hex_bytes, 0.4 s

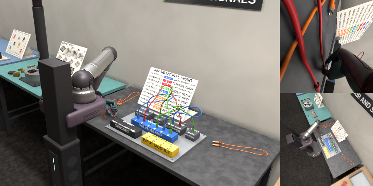R -163 914 1697, 33 62 -71, 91 0 42, 2, tips 15 34 124, 16 60 126, 7 44 66, -10 40 59, -21 39 53. Base. Camera 1726, 1 40 92, 100 -2 0

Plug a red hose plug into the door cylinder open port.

7D97FD7CF800800800FFF8138887C28207857C380180E7EF7FB8117F37FB80C7F5800800800
